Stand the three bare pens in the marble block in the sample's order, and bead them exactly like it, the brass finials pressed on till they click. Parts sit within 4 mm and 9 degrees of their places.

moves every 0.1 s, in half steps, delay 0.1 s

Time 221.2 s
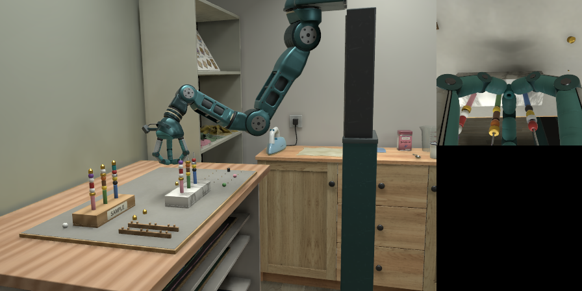C509 R460570600498600500576501565008t500487635i511506635m489506635e532541624

R573442512
R560462508
R541482505
R521494503
hold
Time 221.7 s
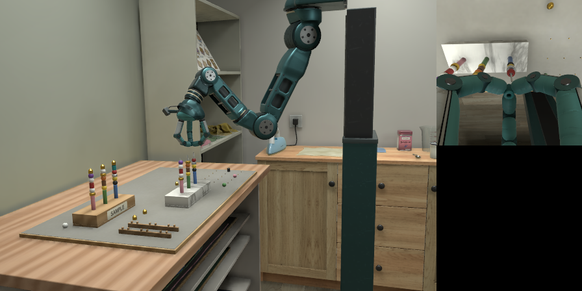C509 R477557603499600500576501565008t500487635i511506635m489506635e538544624

hold
hold
R498508502
R497518505
R499524504
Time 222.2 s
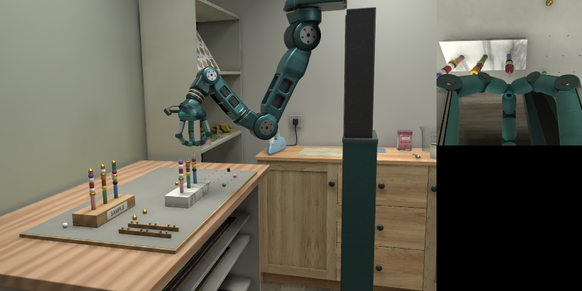C509 R477558603500600500576500565008t500487635i511506635m489506635e539544625

R498524502
R498520500
R500514500
hold
hold
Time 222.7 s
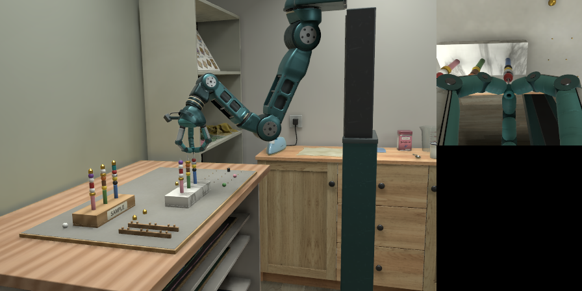C509 R477563604500600500576500565008t500487635i511506635m489506635e542546625

R500500500
hold
R500502500
R502510498
R504520497t500503499i495496497
R504522497i495496497
R502518498t500502499i496497498m504497498
